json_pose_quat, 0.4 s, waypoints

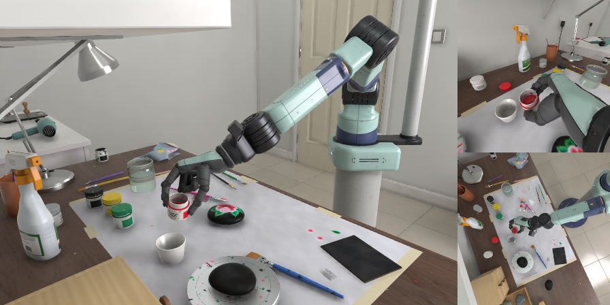R 549 618 83, 30 55 -78, 95 -24 19, 39, tips 15 18 125, 24 73 125, 6 73 125, -10 43 56, -22 41 51. Camera 374 1235 408, 10 -94 -32, -99 -9 -4
{"arm": {"position": [0.549, 0.618, 0.083], "rotation": [0.123, -0.725, -0.604, -0.307], "gripper": 0.039, "thumb": [0.015, 0.018, 0.125], "index": [0.024, 0.073, 0.125], "middle": [0.006, 0.073, 0.125], "ring": [-0.010, 0.043, 0.056], "little": [-0.022, 0.041, 0.051]}}

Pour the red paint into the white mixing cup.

{"arm": {"position": [0.576, 0.653, 0.081], "rotation": [0.073, -0.699, -0.650, -0.288], "gripper": 0.025, "thumb": [0.016, 0.033, 0.122], "index": [0.023, 0.065, 0.124], "middle": [0.006, 0.067, 0.123], "little": [-0.021, 0.041, 0.051]}}
